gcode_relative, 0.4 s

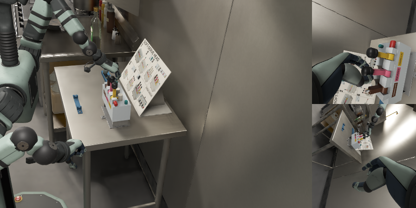R 341 -383 1118, 34 16 -93, 30 91 27, 28, tips 13 11 104, 13 67 106, 5 37 62, -8 34 55. L 454 222 1084, 9 30 -95, -98 19 -3, 21, tips 13 -21 104, 20 -54 105, 5 -55 105, -8 -36 46. Base. Camera 434 -1265 1954, 14 82 -56, 99 -10 10

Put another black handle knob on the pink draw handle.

T1 G91 G1 X0.1 Y-0.5 Z-0.2 A0.0 B0.0 C0.0 S28.8
T2 G91 G1 X0.1 Y-0.5 Z0.1 A-0.5 B-0.2 C0.0 S20.1
T2 M100 (thumb) -2.3 17.9 4.9
T2 M100 (index) 1.2 -7.5 2.3
T2 M100 (middle) -0.2 -8.5 2.8
